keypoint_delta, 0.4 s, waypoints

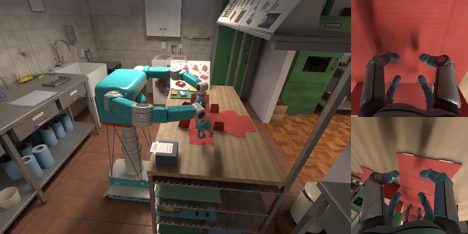R 197 614 830, 34 88 33, -69 -1 72, 60, tips 0 -37 123, 36 0 123, 0 37 123, -37 0 123. L 200 648 1130, 1 100 0, -76 1 -65, 60, tips 0 36 123, 36 0 123, 0 -37 123, -37 0 123. Base. Camera 688, 1 52 85, 100 -3 0

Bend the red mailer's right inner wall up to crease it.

R500548475505495509510495502t500500500i500500500m500500500r500500500 L500538500498500497505500502t500501500i500500500m500500501r500500500 B500500500
